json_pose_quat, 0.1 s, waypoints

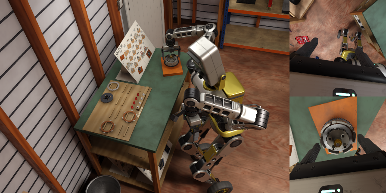R 84 -600 108, 0 0 -100, -99 16 0, 110. L 283 287 466, 0 0 -100, 0 -100 0, 110. Base. Camera 573 967 1527, -10 -66 -75, -96 26 -10
{"right": {"position": [0.084, -0.600, 0.108], "rotation": [0.001, 0.647, -0.763, -0.002], "gripper": 0.110}, "left": {"position": [0.283, 0.287, 0.466], "rotation": [0.001, -1.000, 0.000, 0.000], "gripper": 0.110}, "base": [0.000, 0.000, 0.000]}

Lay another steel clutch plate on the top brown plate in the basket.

{"right": {"rotation": [-0.001, 0.649, -0.761, -0.002]}}
